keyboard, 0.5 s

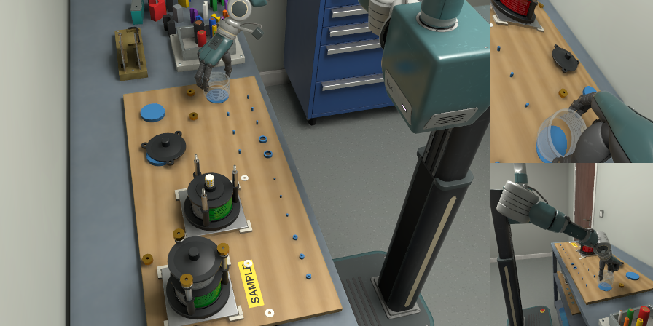R -88 1001 1278, -1 100 1, -74 0 -67, 74, tips 15 3 125, 24 92 126, 6 92 125, -9 40 60, -20 39 55. Base. Camera 1088, 0 73 68, 100 0 0

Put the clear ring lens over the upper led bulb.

> d1 r58 s96 x15 ring 0 1 -2 little -1 0 -2
